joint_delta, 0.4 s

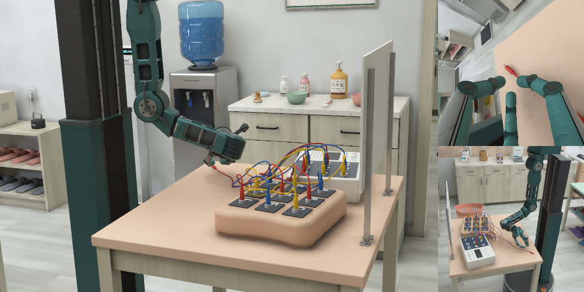R joints -12 -7 77 82 -112 69, 175 230 50, -45 62 -64, 37 -52 -77, 22, tips 0 -19 153, 17 10 153, -17 10 153. Torso joints 795. Base. Camera 910 -1449 552, -39 89 -24, 92 39 -4

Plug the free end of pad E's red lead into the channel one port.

R419509478512545490499t500501500i500500500m500500500
